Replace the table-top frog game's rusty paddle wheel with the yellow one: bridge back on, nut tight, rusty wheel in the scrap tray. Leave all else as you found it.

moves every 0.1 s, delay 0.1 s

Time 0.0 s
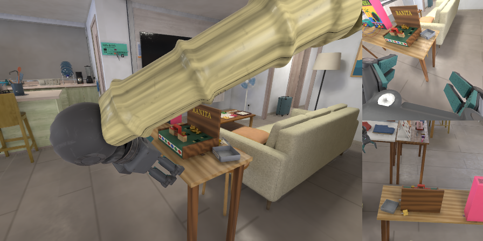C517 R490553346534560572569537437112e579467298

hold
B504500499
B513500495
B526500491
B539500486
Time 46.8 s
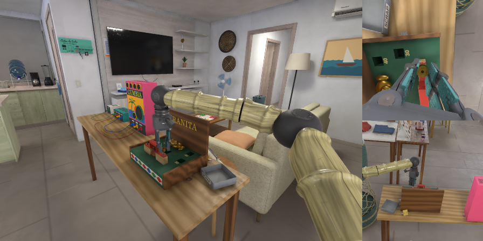C517 R483579422500600500403500476024e585537361

R502499493500552499500
R502499492500552499500
R501499492500552500500
R502499493500552500500
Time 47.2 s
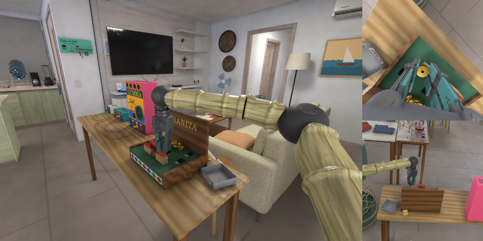C517 R484579419500600500413500550024e587533359

R502499493500552500500
R502499492500552499500
R502499492501552499500
R502499492500552500500
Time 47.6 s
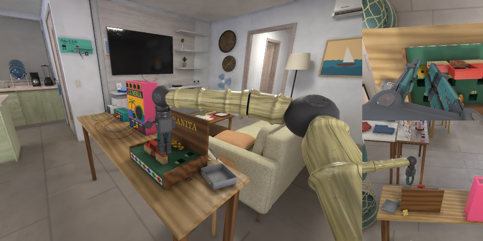C517 R485579416500600500473500596024e588526356

R501499493500551500500
R502500494500550500500
R501504494500544499500
R502509494500534500500
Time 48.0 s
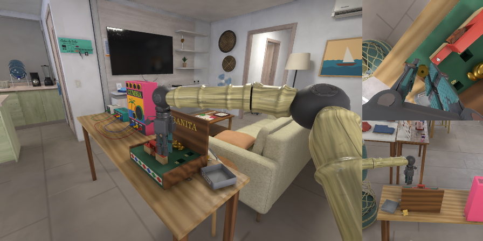C517 R485580413500600500548500588024e589519351

R501517497500522500500
R501523498500511500500
R500525499500504500500
R500524499
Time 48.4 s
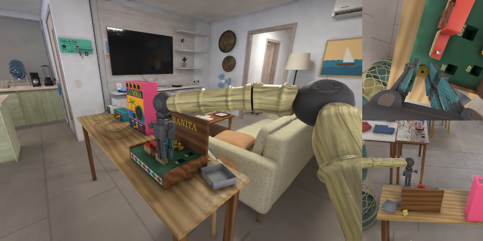C517 R486586411500600500575500566024e589518351

R500518500
R499513500
R499507500
hold
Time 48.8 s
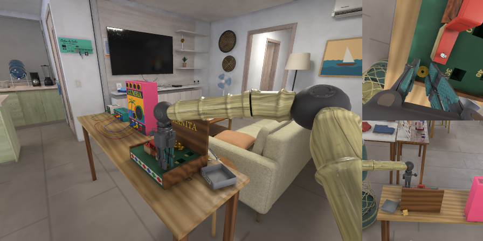C517 R486595411500600500576500565024e589521352

R500500499
hold
hold
hold
R500500500500500500514
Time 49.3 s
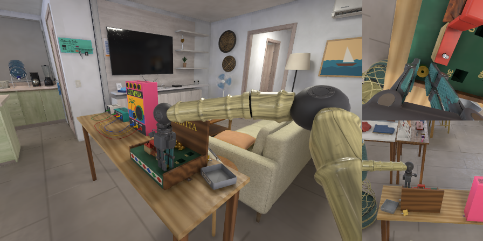C517 R486596411500600500576500565024e589521352

hold
hold
hold
R500497500
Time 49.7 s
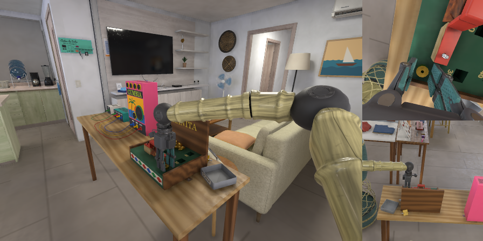C517 R486596411500600500576500565038e589521352

R500493500
R499486500
R499479501501500500500
R497475505503500502500
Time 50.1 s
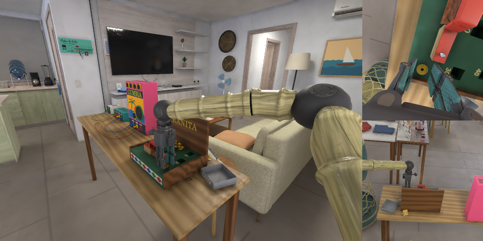C517 R486592411500600500576500565038e589520352

R494475510505500504500
R491477518508500507500
R487480524511500510500
R486484527513500511500
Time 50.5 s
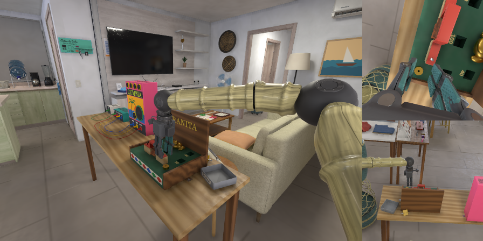C517 R483581417492599509576500565038e590517350

R485486527514500512500
R486488524515500512500
R488491520515500512500
R490493516515500512503
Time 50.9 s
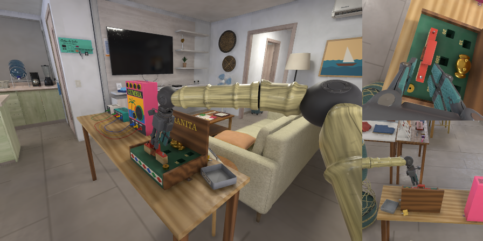C517 R477575428476593529576500565038e593517349

R490495514515500513500
R490496512515500513500
R491496511514500513500
R491495511514500512500
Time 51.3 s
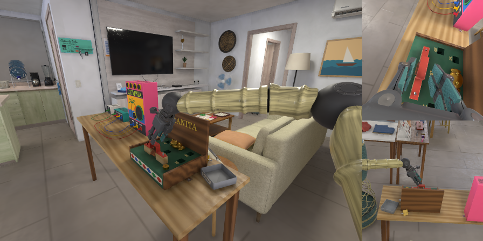C517 R473573434460579547576500565041e599519348

R492496511514500512500
R492498510513500512500
R493501508511500510500
R495504505508499507500
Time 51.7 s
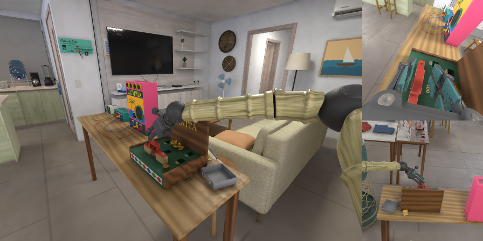C517 R470571438449561561576500565041e603520347

R497505503505499504500
R499504501
hold
hold
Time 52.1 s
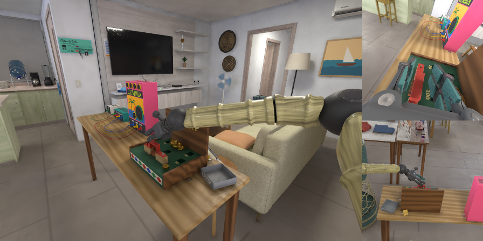C517 R469573440445554564576500565041e605522347

hold
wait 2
R500503499500501500496
R500507499500501500494
R500512500
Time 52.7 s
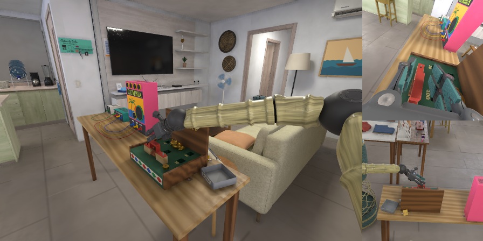C517 R469574440445554564576500565041e605523348

R500513500
R500512500
R499508499
R499504499
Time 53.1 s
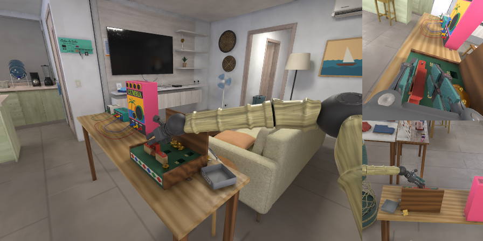C517 R469579440446554564576500565035e605525349

hold
hold
R500500500500500500481
hold
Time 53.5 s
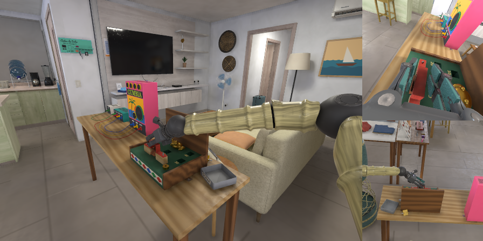C517 R469580440446554564576500565035e605526349

hold
hold
hold
R500497499500500500492
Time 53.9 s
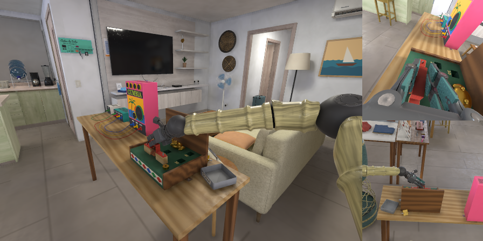C517 R469580440446554564576500565023e605526349

R500494500
R499489500
R499487499
R500488499
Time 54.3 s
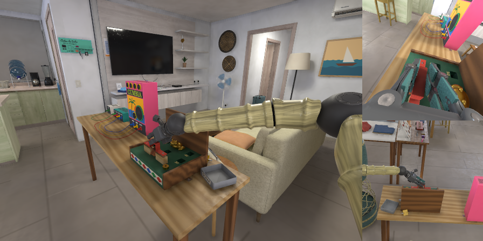C517 R469577440446554564576500565023e605524349

R500492500
R500496500
hold
hold
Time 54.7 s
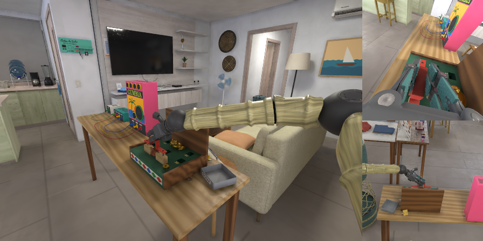C517 R469574439446554564576500565023e605523348

hold
R503499503
R507498506
R514497512
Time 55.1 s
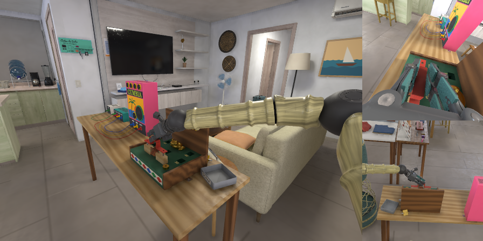C517 R470574440446554564576500564023e605523348

R519498516e510507499
R521502518
R521507517
R515514512
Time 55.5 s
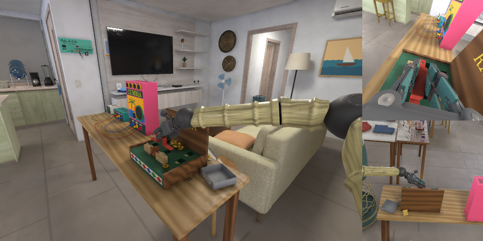C517 R478574447446554564576501565023e609525347

R509521507
R504525503
R501525501
R500520499
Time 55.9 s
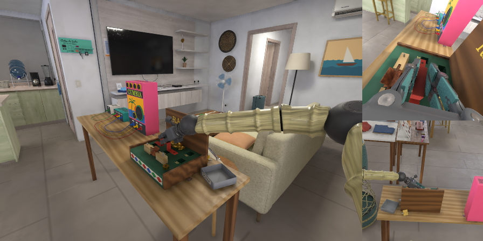C517 R481584450446554564576500565023e611530348

R499513499
R499507499
R500503499
hold
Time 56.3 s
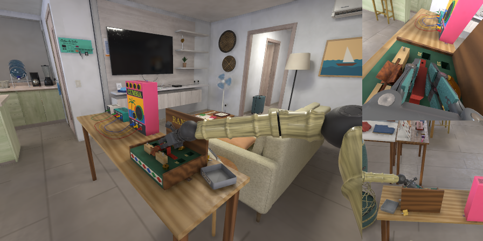C517 R481589450446554564576500565023e611533350

hold
hold
R499500500500500499513
hold
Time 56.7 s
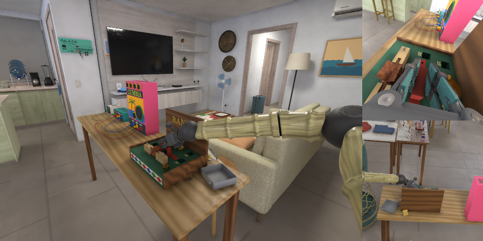C517 R481589450446554564576500565023e611533350

hold
R500500500
R500499500
R500496500
R499491499
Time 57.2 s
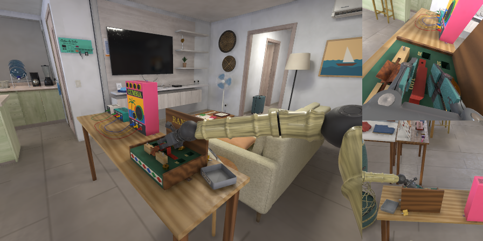C517 R481589450446555564576500565036e611533350

R497483498500500500503
R494477495500500500511
R487477489499500499500
R481481482499500499504
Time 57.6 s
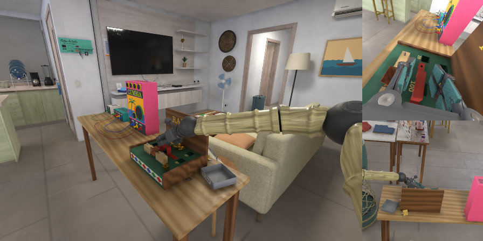C517 R480583449446554564576500565047e610529348

R477491479499500499500
R478500480499500499500
R484507485
R491507491
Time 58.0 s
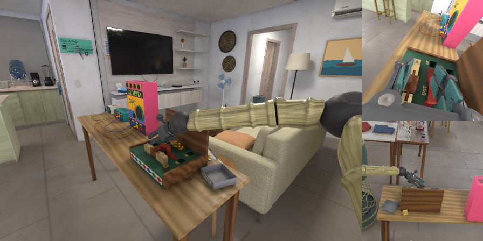C517 R472578441447556563576500564051e605524348

R497504496
hold
hold
hold
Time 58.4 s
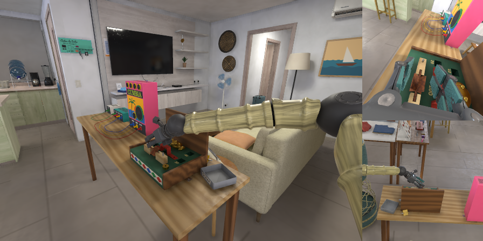C517 R469580439447557563576500565051e604524349

hold
R499505500500500500497
R499511500
R499516500
R500518500
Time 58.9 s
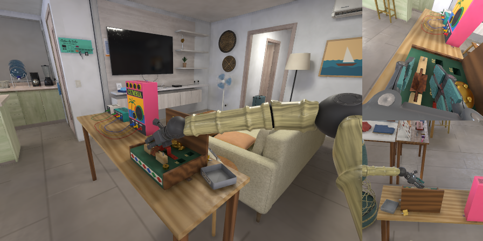C517 R469583439447557563576500565048e604525349

R500516499
R500512499
R500505500
hold
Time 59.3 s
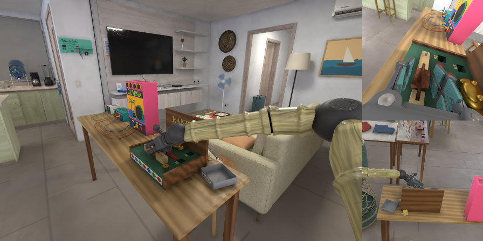C517 R469589439447557563576500565048e604529351

hold
R500500500500500500482
hold
hold
hold
